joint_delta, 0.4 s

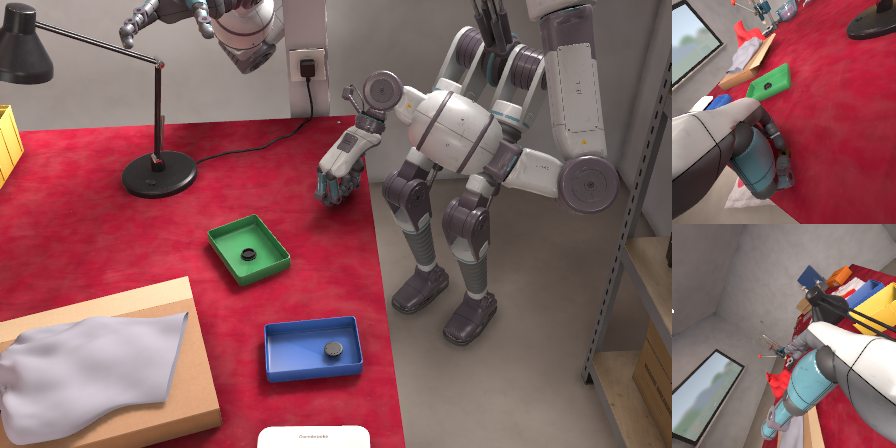R joints 60 34 -22 132 4 -68 125, 759 -148 417, 74 66 -10, 66 -75 -1, 119, tips 21 -14 152, 30 130 154, 6 130 154. L joints 52 34 -56 133 6 -97 63, 529 43 3, 1 0 -100, -100 0 -1, 5, tips 24 -38 133, 27 -74 136, 9 -54 84. Torso joints 416. Camera 1470 921 984, -56 -53 -63, -67 74 -3

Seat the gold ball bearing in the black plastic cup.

Rt500500500i500500500m500500500 L502499502503502495499495t500496499i500504498m500499497
